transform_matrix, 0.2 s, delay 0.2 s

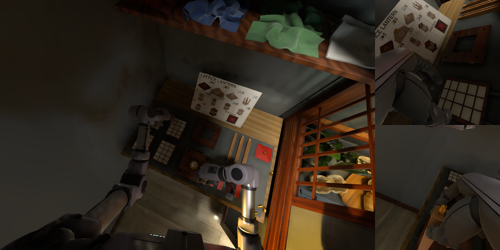R 200 -71 246, -33 9 -94, 28 96 -1, 16, tips 15 30 124, 22 61 125, 5 61 124, -12 43 56, -28 40 50. L 502 180 194, 0 0 -100, -50 87 0, 42, tips 14 -18 125, 23 -76 125, 5 -76 125, -11 -40 66, -27 -38 59. Base. Camera 215 7 949, 36 5 -93, 13 -99 0
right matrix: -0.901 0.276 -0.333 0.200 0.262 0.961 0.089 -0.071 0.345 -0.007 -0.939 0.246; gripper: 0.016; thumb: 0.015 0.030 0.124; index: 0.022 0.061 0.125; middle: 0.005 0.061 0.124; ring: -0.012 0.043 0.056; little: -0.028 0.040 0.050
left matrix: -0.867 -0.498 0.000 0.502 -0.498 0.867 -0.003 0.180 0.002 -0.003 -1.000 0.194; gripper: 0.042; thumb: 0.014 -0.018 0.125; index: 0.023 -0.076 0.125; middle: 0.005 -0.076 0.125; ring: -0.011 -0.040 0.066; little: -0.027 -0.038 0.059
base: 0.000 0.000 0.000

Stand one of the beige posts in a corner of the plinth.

right matrix: -0.901 0.276 -0.333 0.201 0.262 0.961 0.089 -0.071 0.345 -0.007 -0.939 0.242; gripper: 0.001; thumb: 0.019 0.060 0.112; index: 0.021 0.047 0.120; middle: 0.005 0.048 0.119; little: -0.028 0.041 0.050
left thumb: 0.015 -0.018 0.125
